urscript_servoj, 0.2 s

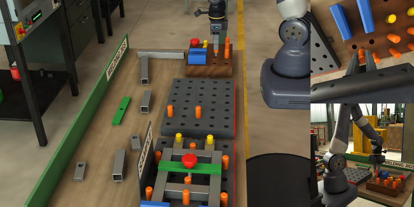R joints 23 22 113 -1 45 -22, 360 -128 128, 0 -1 -100, -1 -100 1, 18. Torso joints 526. Base. Camera 315 1428 842, 17 -82 -54, -98 -17 -6
servoj([0.3995, 0.3821, 1.9712, -0.0109, 0.7863, -0.3835])
rq_move(214)
set_torso([0.526])
set_base([0.000, 0.000, 0.0000])

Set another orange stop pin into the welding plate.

servoj([0.2511, 0.3259, 2.0389, -0.0063, 0.7772, -0.2393])
rq_move(234)
